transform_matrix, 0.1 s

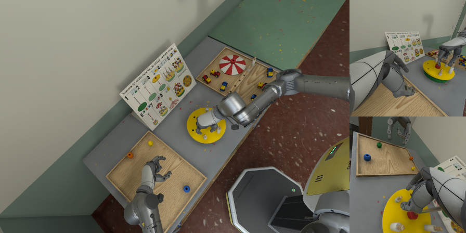R 537 63 139, -3 2 -100, 69 72 -1, 25, tips 14 22 134, 17 78 136, 7 47 75, -11 43 68. L 568 314 173, -15 -64 -75, -89 41 -18, 31, tips 13 -18 134, 17 -84 135, 7 -47 80, -11 -44 71. Base. Camera 340 355 1013, 38 -27 -89, -75 -65 -13
right matrix: -0.724 0.689 -0.032 0.537 0.689 0.725 0.017 0.063 0.035 -0.010 -0.999 0.139; gripper: 0.025; thumb: 0.014 0.022 0.134; index: 0.017 0.078 0.136; middle: 0.007 0.047 0.075; ring: -0.011 0.043 0.068
left matrix: -0.424 -0.893 -0.148 0.568 -0.647 0.413 -0.640 0.314 0.633 -0.176 -0.754 0.173; gripper: 0.031; thumb: 0.013 -0.018 0.134; index: 0.017 -0.084 0.135; middle: 0.007 -0.047 0.080; ring: -0.011 -0.044 0.071
base: 0.000 0.000 0.000

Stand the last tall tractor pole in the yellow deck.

right matrix: -0.718 0.695 -0.034 0.516 0.695 0.719 0.016 0.048 0.036 -0.012 -0.999 0.184; gripper: 0.024; thumb: 0.014 0.023 0.134; middle: 0.007 0.047 0.077; ring: -0.011 0.043 0.070
left matrix: -0.424 -0.894 -0.148 0.568 -0.648 0.413 -0.640 0.314 0.633 -0.176 -0.754 0.173; gripper: 0.032; thumb: 0.014 -0.018 0.134; index: 0.017 -0.084 0.136
